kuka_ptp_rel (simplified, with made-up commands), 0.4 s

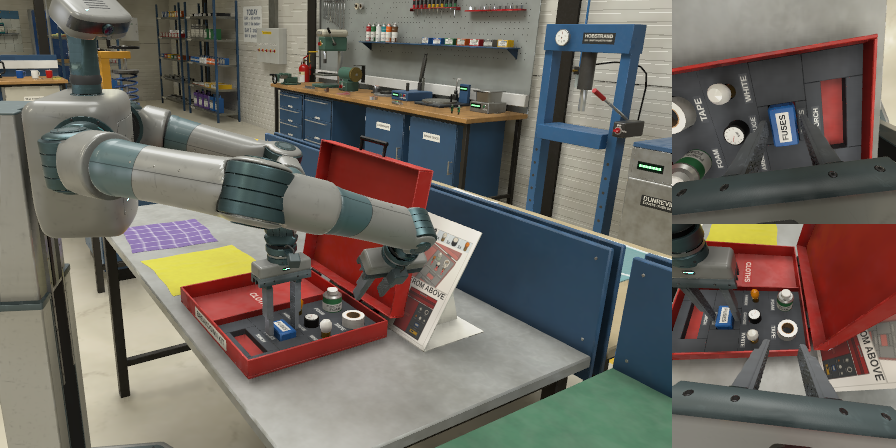R joints 94 45 -114 77 -38 64 -91, 653 -224 973, -15 64 -75, 97 23 0, 47. L joints 77 -3 -100 95 -104 82 33, 465 -149 862, 0 0 -100, -92 -39 -1, 53. Torso joints 762. Base. Camera 377 -1386 1513, 16 94 -31, 99 -16 2

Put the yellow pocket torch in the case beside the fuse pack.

L: PTP_REL {A1 1.85, A2 0.13, A3 1.55, A4 1.38, A5 1.84, A6 1.47, A7 0.65}
L: GRIP(53.1)
